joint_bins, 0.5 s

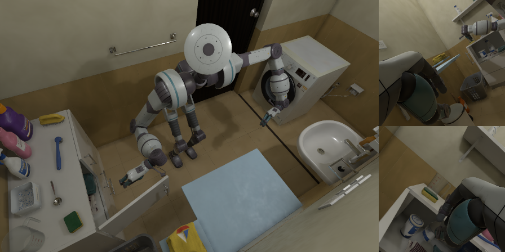R joints 5 20 26 138 -44 -100 55, 331 -643 872, -11 -58 -81, 5 -81 58, 10, tips 21 44 153, 30 73 154, 6 74 154. L joints 25 92 -47 90 5 72 41, 412 506 765, 15 -63 -76, -21 74 -64, 24, tips 21 -36 153, 30 -80 154, 6 -81 154. Torso joints 414. Base. Camera 813 -607 2055, -45 36 -82, 55 83 6

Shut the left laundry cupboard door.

161 111 110 124 113 131 102 28 128 128 128 128 128 128 128 128 128 128 128 128 128 128 128 128 52 128 128 128 128 128 128 128 128 128 128 128 128 128
